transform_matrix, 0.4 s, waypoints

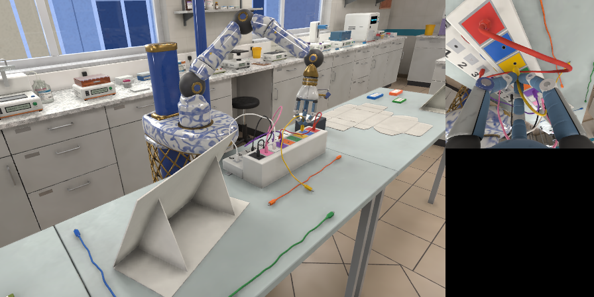R 421 293 170, 5 -22 -97, 52 -82 21, 3, tips 0 -14 147, 7 2 146, -8 2 147. Base. Camera 1073 -686 593, -70 58 -42, 65 76 -4
matrix: 0.850 0.524 0.046 0.421 0.520 -0.825 -0.221 0.293 -0.078 0.212 -0.974 0.170; gripper: 0.003; thumb: 0.000 -0.014 0.147; index: 0.007 0.002 0.146; middle: -0.008 0.002 0.147
base: 0.000 0.000 0.000

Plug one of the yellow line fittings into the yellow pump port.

matrix: 0.847 0.529 0.061 0.422 0.530 -0.829 -0.179 0.294 -0.044 0.184 -0.982 0.167; gripper: 0.000; thumb: 0.000 -0.009 0.145; index: 0.004 0.001 0.145; middle: -0.005 -0.001 0.145
